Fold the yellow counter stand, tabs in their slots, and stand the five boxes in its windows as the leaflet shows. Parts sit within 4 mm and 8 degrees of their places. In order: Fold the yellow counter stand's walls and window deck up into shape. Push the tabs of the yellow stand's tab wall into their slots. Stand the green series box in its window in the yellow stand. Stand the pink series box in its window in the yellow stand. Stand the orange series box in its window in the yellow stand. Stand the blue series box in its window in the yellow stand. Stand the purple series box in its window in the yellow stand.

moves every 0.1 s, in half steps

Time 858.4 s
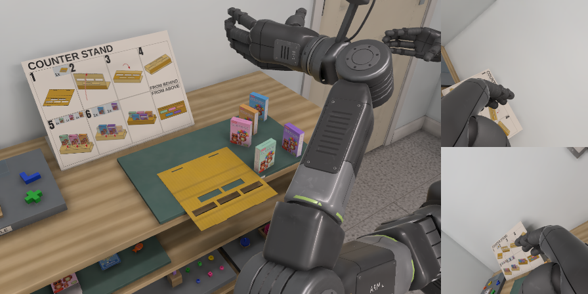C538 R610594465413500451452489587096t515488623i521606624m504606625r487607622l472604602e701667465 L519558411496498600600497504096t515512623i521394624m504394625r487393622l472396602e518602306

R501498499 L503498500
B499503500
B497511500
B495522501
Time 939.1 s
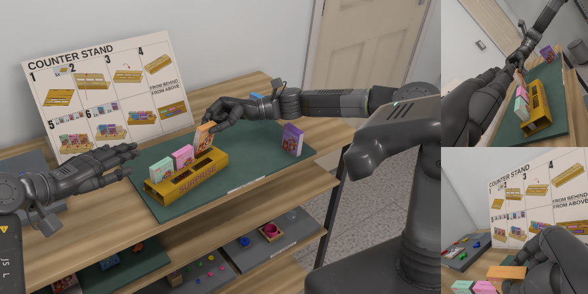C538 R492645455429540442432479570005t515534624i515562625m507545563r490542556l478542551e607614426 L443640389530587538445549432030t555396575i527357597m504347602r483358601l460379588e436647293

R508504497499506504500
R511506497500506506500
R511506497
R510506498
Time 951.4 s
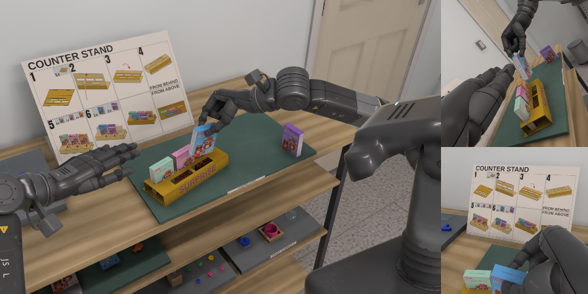C538 R489632432439576475445483582005t515533624i516561626m506545563r490543555l478542551e607629428 L443640389530587538445549432030t555396575i527357597m504347602r483358601l461379588e436647293

R435562473506462505500
R448558486503470506500
R464544492502480504500
R483522495503490503500
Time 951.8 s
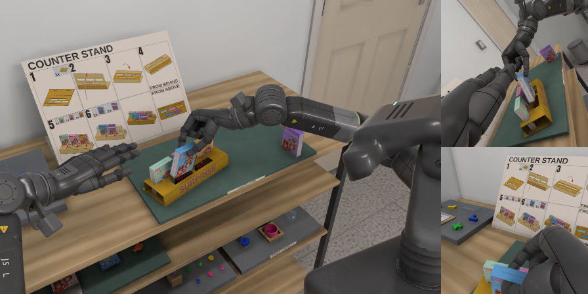C538 R479643429443575465431480570005t515533624i516561626m506545563r490543555l478542551e599637427 L443640389530587538445549432030t555396575i527357597m504347602r483358601l461379588e436647293

hold
Rt502512497 Lr500501500
R503498500 Lr499497496
hold
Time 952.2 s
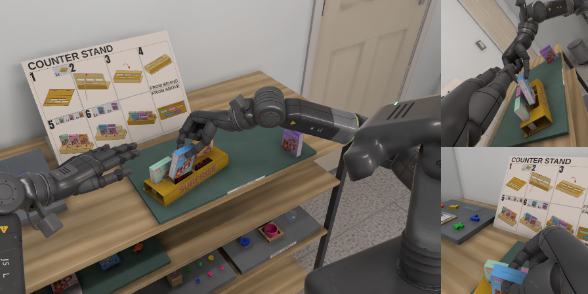C538 R479643429443575466431479569005t516533624i516561626m506545563r490543555l478542551e599638427 L443640389530587538445549432030t555396575i527357597m504347602r483359603l461379588e436647293

R503500500499502501500 Ll500501501
R504504498500506503500 Lr500496495l499498497
R507508498500508503500
R510508498
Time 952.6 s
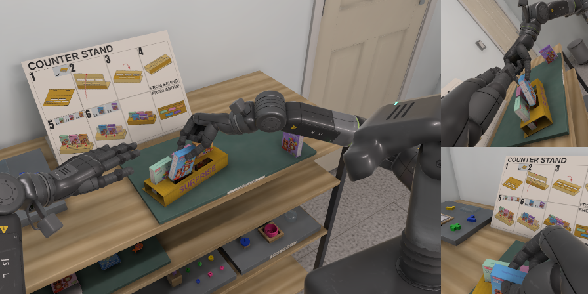C538 R479645429441574468434478572005t516533624i516561626m506545563r490543555l478542551e600639427 L443640389530587538445549432030t555396575i527357597m504347602r483358601l461380588e436647293

R510508498
R508508500 Lr500501500
R504508501500500497500 Lr500497496
R500506503500500494500
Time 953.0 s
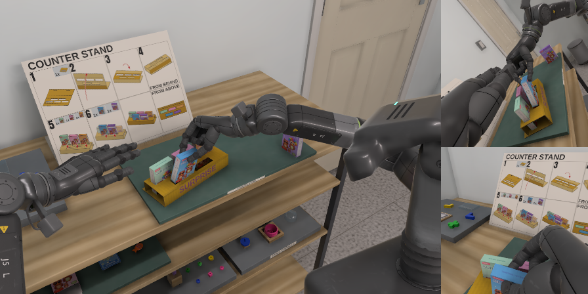C538 R480647429442575468434479572005t516533624i516561626m506545563r490543555l478542551e601640427 L443640389530587538445549432030t555396575i527357597m504347602r483359603l460379588e436647293

R496506502500500492500
R494506500500500492500
R494506500501500490500
R494504500499500489500
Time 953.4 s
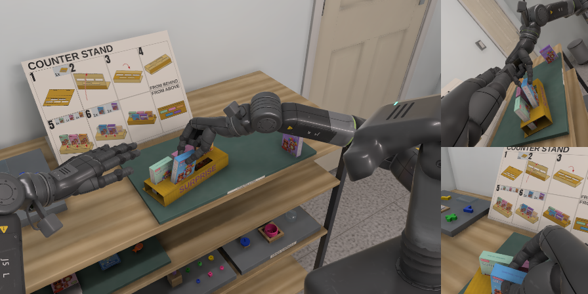C538 R478649430447578468432483572005t516533624i516561626m506545563r490543555l478542551e598638427 L443640389530587538445549432030t555396575i527357597m504347602r483358601l460379588e436647293

R493504499499500489500
R493506499499500489500
R494508497501500490500
R496506499501500490500
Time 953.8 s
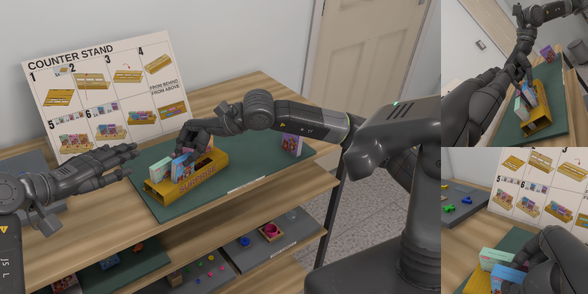C538 R477651430453582468431489572005t516533624i516561626m506545563r490543555l478542551e594635426 L443640389530587538445549432030t555396575i527357597m504347602r483358601l460379588e436647293

R496506499501500490500 Ll500501501
R494506497500500492500 Ll500498497
R496508499498502493500
R499508499
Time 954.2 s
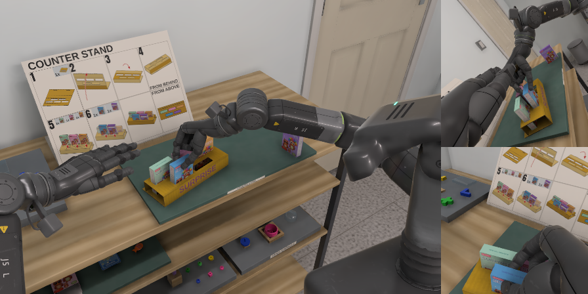C538 R476653429458584467431494572005t516533624i516561626m506545563r490543555l478542551e591634424 L443640389530587538445549432030t555396575i527357597m504347602r483358601l461380589e436647293

R503510500
R503510500
R503506500
Lr500501500
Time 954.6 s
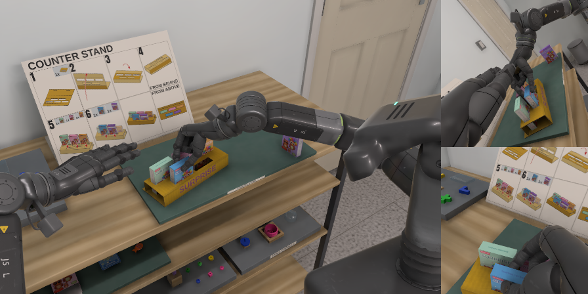C538 R476654430458584467431494572005t516533624i516561626m506545563r490543555l478542551e591635424 L443640389530587538445549432030t555396575i527357597m504347602r483358601l461379588e436647293

Lr499497496
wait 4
R503500500 Lr500497496
hold
hold
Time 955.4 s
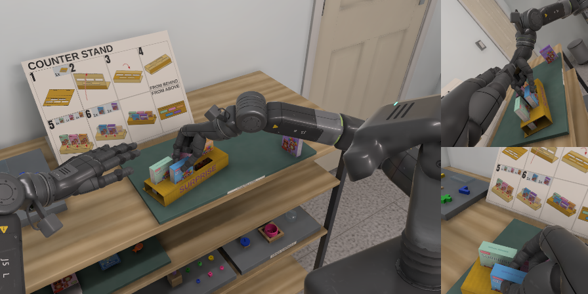C538 R475654430458584467431494572005t516533624i516561626m506545563r490543555l478542551e590635424 L443640389530587538445549432030t555396575i527357597m504347602r483358601l461379588e436647293

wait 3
R503500500t501510497i501490497
Rt500504499i500495499
Rt500499500i500501500 Ll500501501
Ll499498497
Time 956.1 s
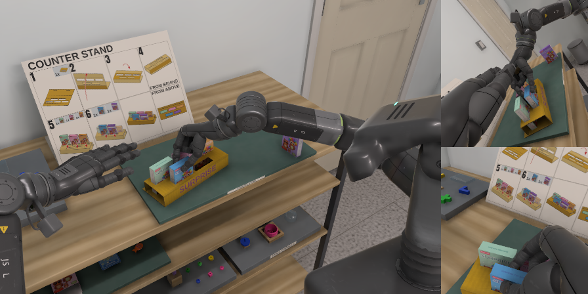C538 R475655430458584467431494572006t516532625i516562626m506545563r490543555l478542551e590635424 L443640389530587538445549432030t555396575i527357597m504347602r483358601l461380589e436647293

Rt500498500i500502500
Rt500498500i500502500
hold
hold
hold
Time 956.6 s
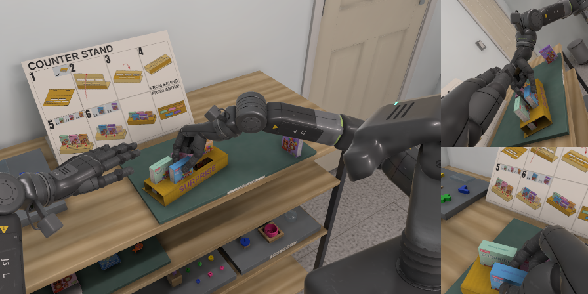C538 R476655430458585467431494573009t516530625i516564626m506545563r490543555l478542551e591635424 L443640389530587538445549432030t555396575i527357597m504347602r483358601l460379588e436647293

Rt500498500i499503500
hold
Ri499503499
R504496498i500502499
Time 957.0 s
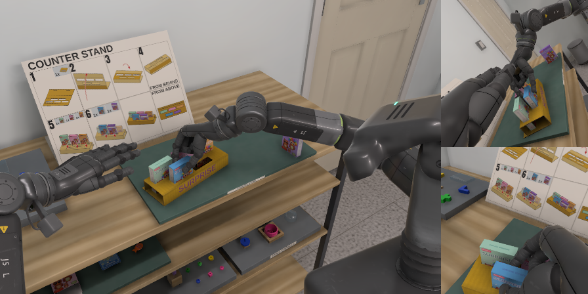C538 R476655430458584467431494573012t516528625i515566626m506545563r490543555l478542551e591635424 L443640389530587538445549432030t555396575i527357597m504347602r483358601l460379588e436647293

R507482501500506500500 Ll500498497
R511462502500516500500t500498500i500502500m500500501r500499501l500500501
R527454509500526500500i500501501m500499505r500498504l500499504
R546460518499534501500t499497500m500498507r500497505l501497504
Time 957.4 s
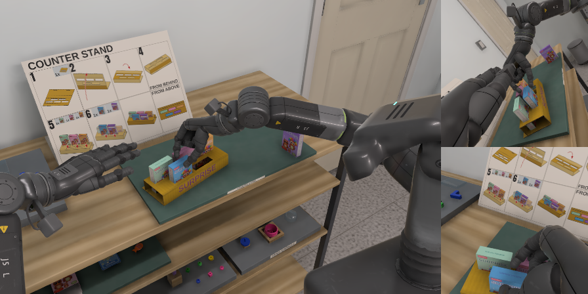C538 R478649431455585471439494579015t516527625i515569625m506544564r490542557l478541552e592631425 L443640389530587538445549432030t555396575i527357597m504347602r483358601l461379588e436647293

R561476525499538501500i500501500m500499508r500498506l501499504
R566486528499540501500t499498500
R566494528499540499500m500501504l500500502
R564496528499540499500m500500502r500500502
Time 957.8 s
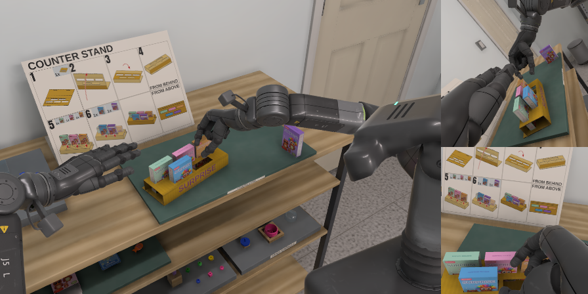C538 R490646437448584484462494592017t515525625i515570625m506543572r490540562l478540556e601628427 L444640389530587538445549432030t555396575i527357597m504347602r483358601l461379588e436647293

R564498528497540500500m500500502r500500502l500500502
R565500529497540500500r500500502e530502506
R565500529499540499500r500500502l501500502
R565500529499540499500r500500502
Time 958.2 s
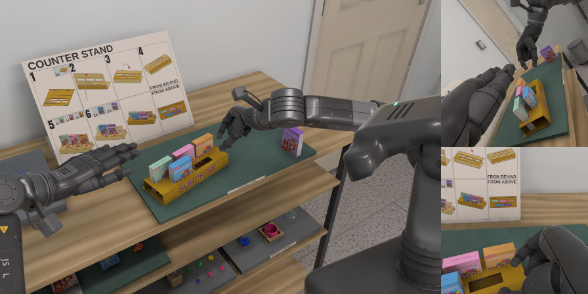C538 R502647443445584498490496599017t515524625i515570625m506543574r490540565l478540558e608627428 L443640389530587538445549432030t555396575i527357597m504347602r483358601l461379588e436647293

R564498528499540499500
R565500527497540500500l500499501
R564500528500540500500
R564500528499540499500
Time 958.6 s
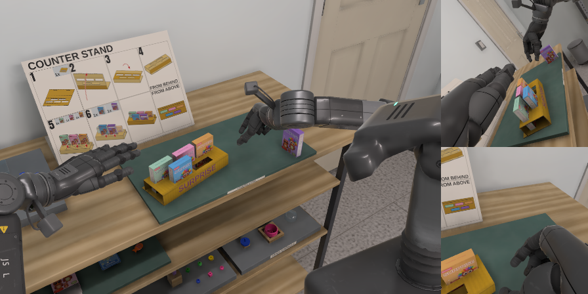C538 R515647450447584512518497598017t515524625i515570625m506543574r490540566l479539559e613626429 L443640389530587538445549432030t555396575i527357597m504347602r483358601l461379588e436647293

R562498530499540499500
R564498528497540500500
R564500528499540501500 Lr500501500
R564500528499540499500e513480498 Lr500497496
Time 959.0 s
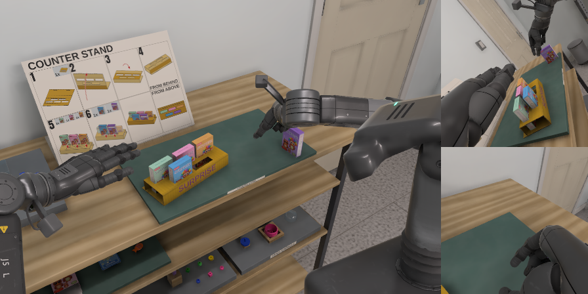C538 R527647456452584525544498590017t515524625i515570625m506543574r490540566l479539560e616625429 L443640389530587538445549432030t555396575i527357597m504347602r483359602l461379588e436647293

R562500530499540499500e515462495
R562498530499540499500e517446491
R562498530497540500500e515448489
R562498530497540500500e511452488
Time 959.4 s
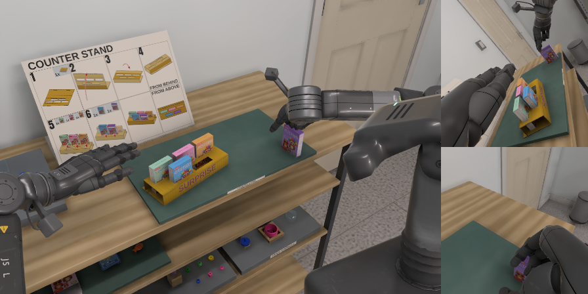C538 R540647463461584537567499574017t515524625i515570625m506543574r490540566l479539560e620616427 L443640389530587538445549432030t555396575i527357597m504347602r483358601l461379588e436647293

R558502528497536500500e509462490
R552502523500530500500e507466490 Ll500501501
R536502517500520500500e507476493 Ll499498497
Re500490497
